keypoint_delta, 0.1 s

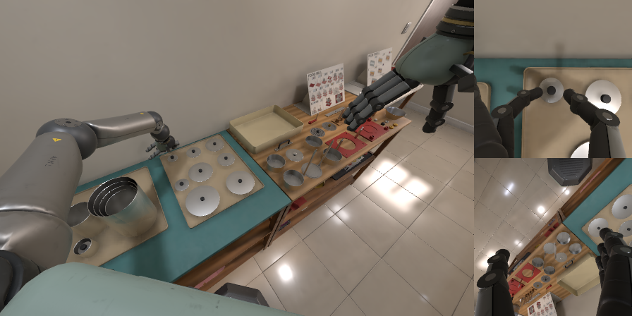R 311 204 286, 0 100 0, -98 0 18, 126, tips 0 -75 145, 23 74 147, 0 74 147, -23 74 147. L -378 658 668, -22 87 44, 89 -1 46, 29, tips 0 24 145, 23 -102 129, 0 -23 146, -23 -102 129. Base. Camera 753, 0 74 67, 100 0 0

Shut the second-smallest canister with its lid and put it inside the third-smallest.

R500500500t500500500 L499519500504501503496501499t500501500i500500500m500500500r500500500 B500500500
